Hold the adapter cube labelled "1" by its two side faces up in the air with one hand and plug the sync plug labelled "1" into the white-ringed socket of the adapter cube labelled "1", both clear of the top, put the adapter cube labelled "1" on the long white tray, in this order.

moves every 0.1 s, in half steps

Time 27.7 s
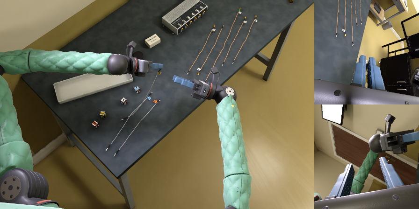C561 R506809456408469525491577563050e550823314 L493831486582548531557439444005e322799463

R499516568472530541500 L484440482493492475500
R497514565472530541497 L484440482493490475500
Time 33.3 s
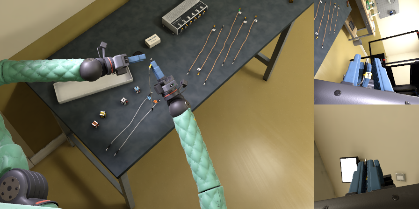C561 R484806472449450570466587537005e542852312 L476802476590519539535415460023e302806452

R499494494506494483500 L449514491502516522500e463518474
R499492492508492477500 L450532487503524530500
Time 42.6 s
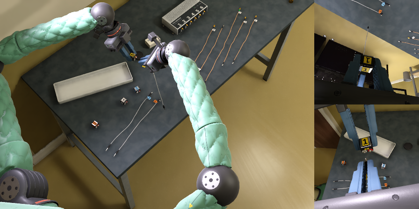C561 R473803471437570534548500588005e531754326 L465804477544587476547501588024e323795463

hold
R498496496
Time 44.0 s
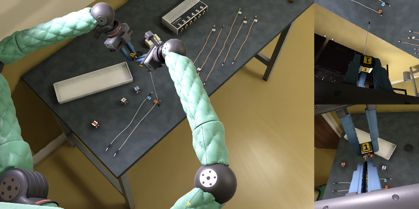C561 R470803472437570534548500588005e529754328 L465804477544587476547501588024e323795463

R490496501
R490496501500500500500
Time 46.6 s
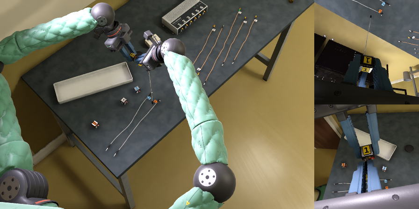C561 R469803473437570534547500588005e528754328 L465805477544586476547501588024e323795463

hold
hold
R500496496500500498519
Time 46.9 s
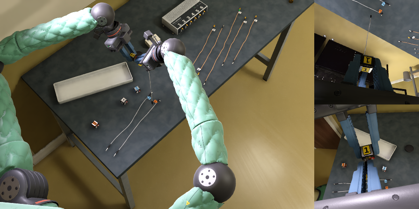C561 R469803473437570534547500588005e528754328 L465805477544586476547501588024e323795463

hold
R500496496500500500500
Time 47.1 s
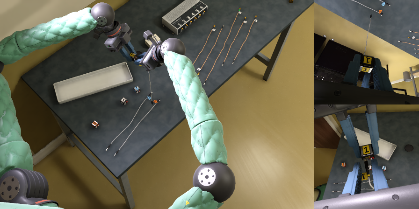C561 R470803473438571533547500588020e528754328 L465805477544587476547501588024e323795463

hold
hold
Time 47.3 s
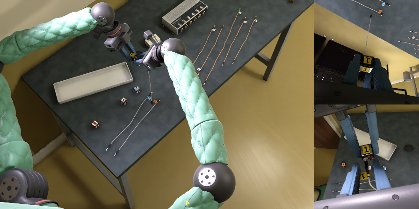C561 R470803473437571533547500588024e528754328 L465804477544587476547501588024e323795463

R501490494e487508515
R507480491
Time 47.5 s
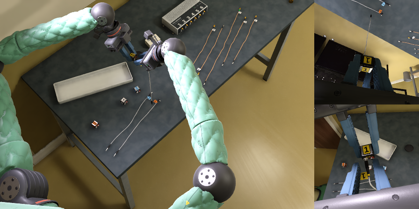C561 R470802472437570533547500588024e528754328 L465804477544587476547501588024e323795463

R520468484
R538460474500500500506
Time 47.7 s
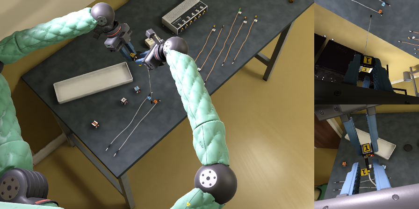C561 R473799471438571534547500588024e529752327 L465805477544586476547501588024e323795463

R559460464 L496496500500498500500
R576468456500500500540 L490496505
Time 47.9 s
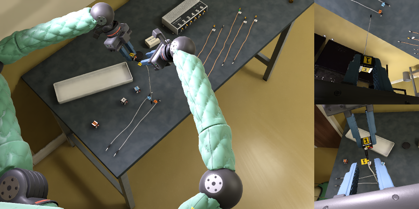C561 R480795467438571534548500588040e532751323 L464804478544586476546501589024e323795463

R586478451500500500537e531510473 L481496512502494500500
R589488449500498500529e531512471 L474496521502492500500
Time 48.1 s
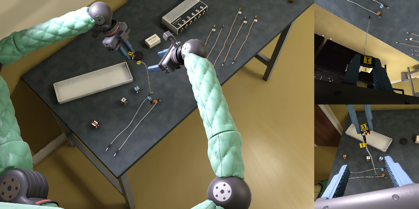C561 R490793462437570534548500588077e537750317 L462804479545587478544500590024e321795462

R572494457e524518481 L463496530500488500500
R549496469 L455496537500486500500
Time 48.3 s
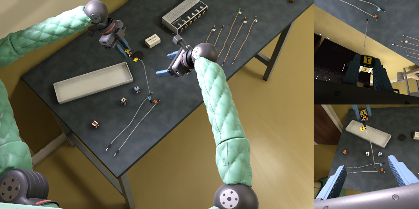C561 R497793458437570533547500588080e540750313 L458804483546587480540500592024e319796461

R526498481 L447496548500484500500
L439496554500482500500
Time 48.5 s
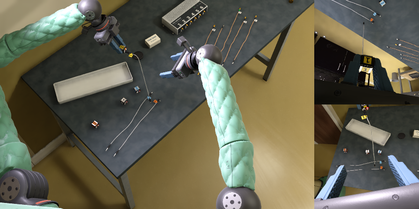C561 R499793457437570533547500588080e542751311 L452804489547587482534501594024e315798459

R500498496 L432496559500478500500
L428496564502476500500
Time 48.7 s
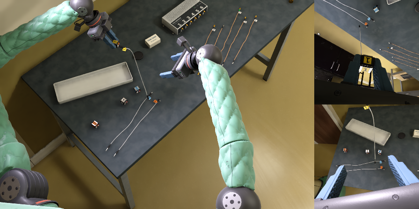C561 R499793457437571533547500588080e542751311 L445805496548586486526501597024e310800457

L430496563502478500500
R502496496 L434496561500478500500
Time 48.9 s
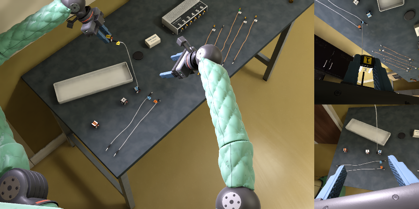C561 R499793457437571533547500588080e542751310 L438804503550586491518500598024e306802454

L437496555500480500500
L447496548502482502500
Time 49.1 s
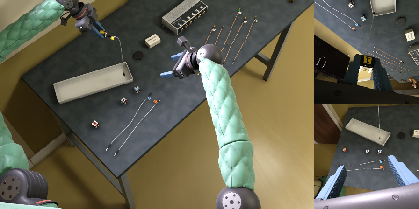C561 R499793457437570533547500588080e542751311 L431805509550586494511500599024e303803452

L454496541502484502500
L463496534500486500500
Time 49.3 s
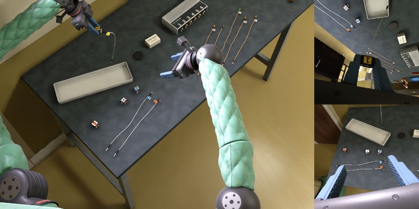C561 R499793457437571533547500588080e542751311 L427805513550587497506500600024e301804451

L470498525500490500500
L478498518500492500500e504506500
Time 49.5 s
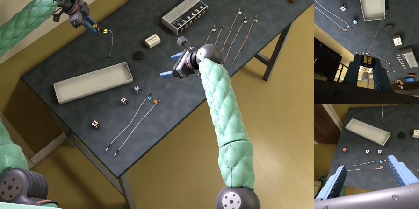C561 R499793457437571533547500588080e542751311 L424805516550587499502500600024e300804450

L487512509e504510500
L492530503
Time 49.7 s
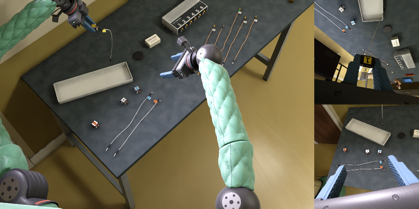C561 R499793457437571533547500588080e542751311 L423807517550587499501500600024e299806450

L489554495502498500500
L481578488500496500500
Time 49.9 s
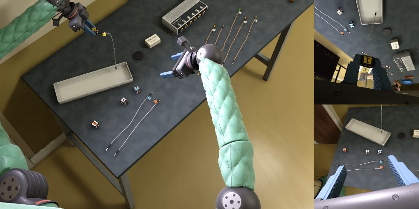C561 R499793457437571533547500588080e542751311 L422812517550587500500500600024e297807448

L464590480500492498500
L449594471500490498500e445528453
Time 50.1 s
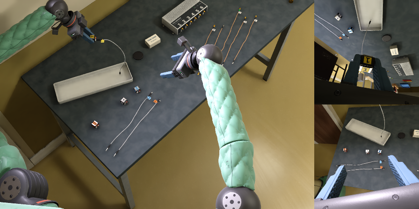C561 R499793457437570533547500588080e542751311 L417825515550586502497500600024e291809444

L436598464500488500500e440530446
R498496496 L432598463500486500500e442530442
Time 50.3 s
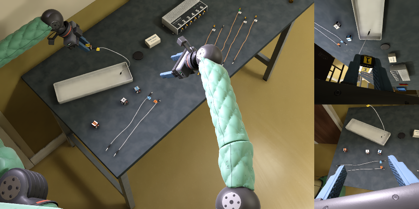C561 R499793457437571533547500588080e542751311 L410836511550586504492500600024e284813437

L428600461500484500500e441528436
L430596461500484500500e445518437
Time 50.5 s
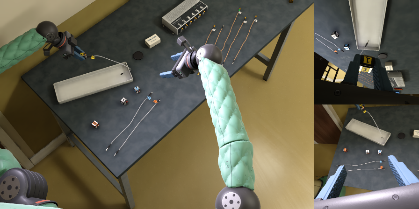C561 R499793457437571533547500588080e542751311 L403846508550586507486500599024e277816429

L428600461500484500500e447514435
R500498496 L428598461500486500500e453516436
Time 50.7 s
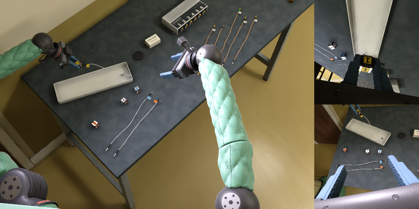C561 R499793457437570533547500588080e542751311 L395857504550586510480500598024e270818421

L428598461500486500500e457516436
R500498496 L428600461500484500500e462516438
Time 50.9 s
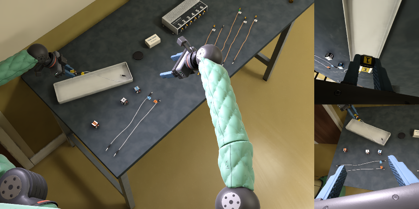C561 R499793457437571533547500588080e542751311 L387869500549586513475500597024e265820413

L436596466500486500500e471512449
L443592470500488500500e477514456
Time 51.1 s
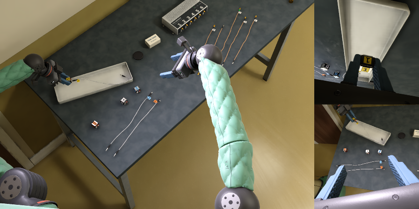C561 R499793457437571533547500588080e542751311 L382877497548586515471500596024e260822405

L459580476500492500500e487510473
L472564483500494500500e497508490
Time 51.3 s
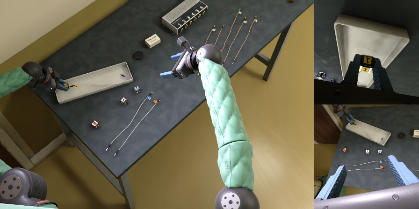C561 R499793457437571533547500588080e542751311 L377888494548586516467500595024e258823401

L487542491e502504504
L496524496e507502513
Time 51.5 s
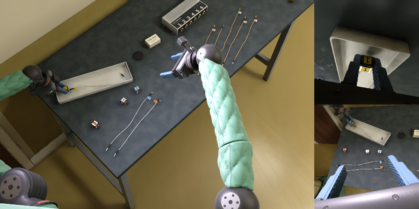C561 R499793457437571533547500588080e542751311 L376892494548586517466500594024e258824399

L500510498e507504513
hold
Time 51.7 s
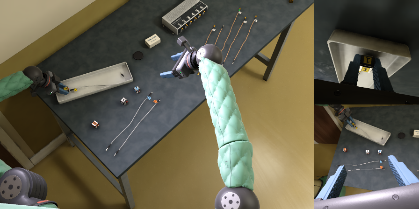C561 R499793457437571533547500588080e542751311 L376893494548586517466500594024e258824400

L498498496
hold
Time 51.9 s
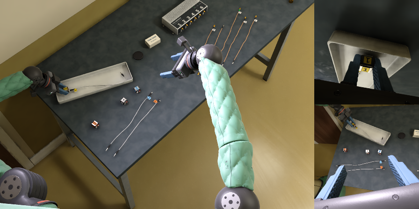C561 R499793457437571533547500588080e542751311 L376894494548586517467500594024e258824399

hold
hold
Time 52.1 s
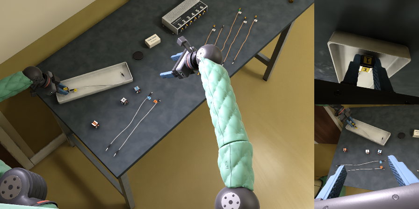C561 R499793457437571533547500588080e542751311 L376894494548586517467500594024e258824399

hold
hold
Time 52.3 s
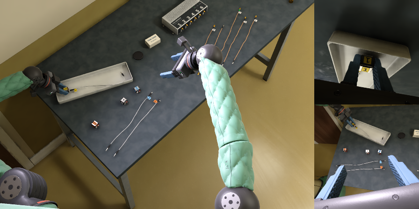C561 R499793457437571533547500588080e542751311 L376894494548586517467500594024e258824399

L502496498
hold
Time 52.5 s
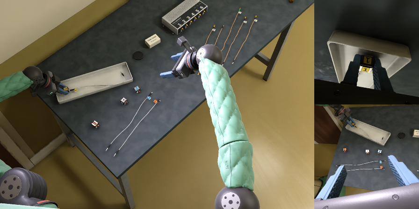C561 R499793457437571533547500588080e542751311 L376894494548586517467500594024e258824400

L500496498
hold
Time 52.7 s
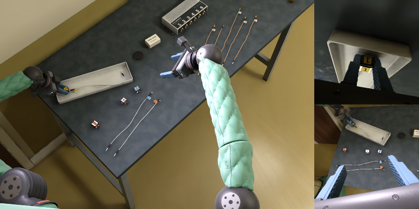C561 R499793457437571533547500588080e542751311 L376894494548586517467500594024e258824400

hold
hold
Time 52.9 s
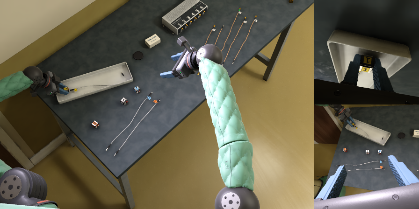C561 R499793457437571533547500588080e542751311 L376894494548586517467500594024e258824400

L500496498500500500520
hold
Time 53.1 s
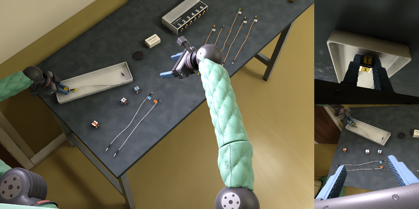C561 R499793457437571533547500588080e542751311 L376894494548586517467500594031e258824400

hold
hold
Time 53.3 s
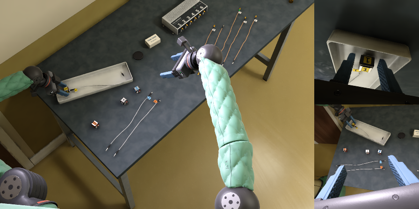C561 R499793457437571533547500588080e542751311 L376894494548586517467500594044e258824400

L500494496
L498488496
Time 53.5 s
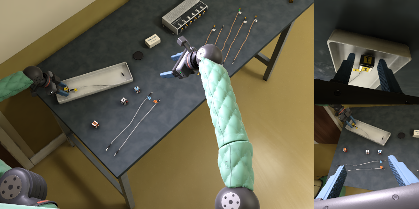C561 R499793457437571533547500588080e542751311 L376893494548586517467500594044e258824400

L498476496
L496460496
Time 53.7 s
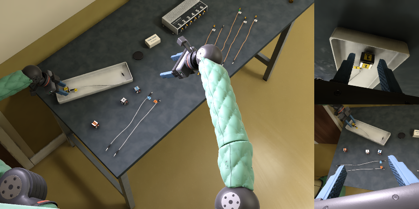C561 R499793457437571533547500588080e542751311 L376891494547586517467500594044e258823399

L496446496500500500505e500494504
L493434495e500496502
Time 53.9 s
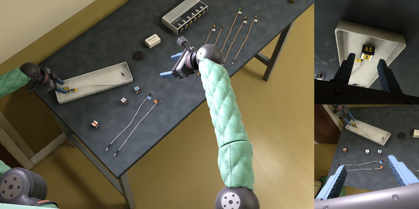C561 R499793457437571533547500588080e542751311 L375885494547586517466500594045e257823398

L493422495500500500520e500496502
L491414495e500494502
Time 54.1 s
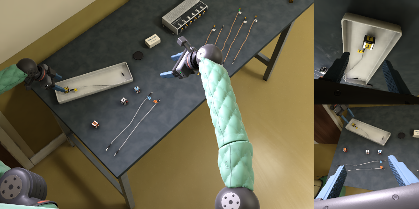C561 R499793457437571533547500588080e542751311 L374878494547586517466500594064e256822397

L491412495500500500514e500494504
L491414495e503494508
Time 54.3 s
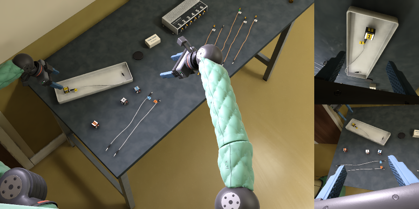C561 R499793457437571533547500588080e542751311 L373867493547586517466500594078e256822396

L493424495e505494512
L496444496e505496512
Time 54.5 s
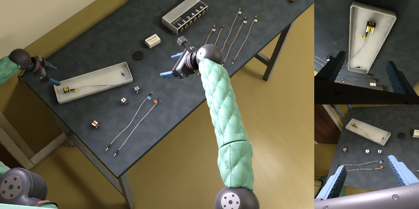C561 R499793457437571533547500588080e542751311 L373860493547586517466500594078e255821396

L496464496
L498482496
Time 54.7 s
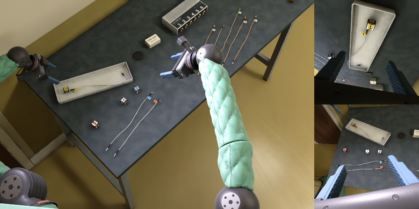C561 R499793457437571533547500588080e542751311 L372857493547586517466500594078e255821396

L500492496500500500503
L500496498
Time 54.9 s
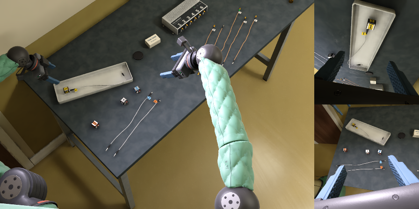C561 R499793457437571533547500588080e542751311 L373857493547586517466500594081e255821396

hold
hold
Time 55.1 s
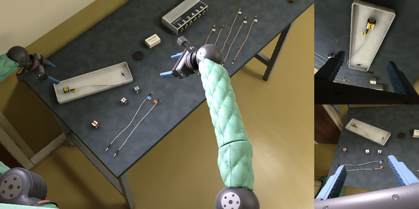C561 R499793457437571533547500588080e542751311 L372857493547586517466500594081e255821396

hold
hold
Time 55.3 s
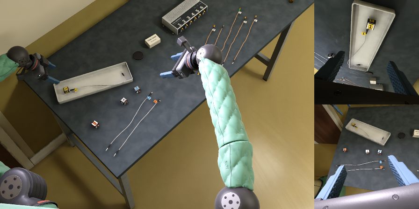C561 R499793457437571533547500588080e542751311 L372857493547586517466500594081e255821396

hold
hold
